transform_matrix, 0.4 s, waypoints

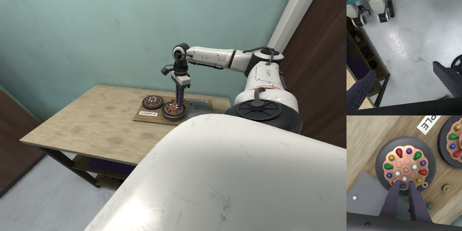R 345 -564 87, 0 0 -100, 78 -63 0, 20. L 417 308 455, 0 0 -100, 0 100 0, 128. Base. Head -61 43. Camera 110 -72 483, 36 -64 -68, -87 -49 0
right matrix: 0.626 0.780 0.002 0.345 0.780 -0.626 -0.001 -0.564 0.000 0.003 -1.000 0.087; gripper: 0.020
left matrix: -1.000 0.000 0.000 0.417 0.000 1.000 0.000 0.308 0.000 0.000 -1.000 0.455; gripper: 0.128
base: 0.000 0.000 0.000
head: -1.063 0.749

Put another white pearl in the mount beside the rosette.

right matrix: 0.555 0.832 -0.001 0.270 0.832 -0.555 0.000 -0.698 0.000 -0.001 -1.000 0.061
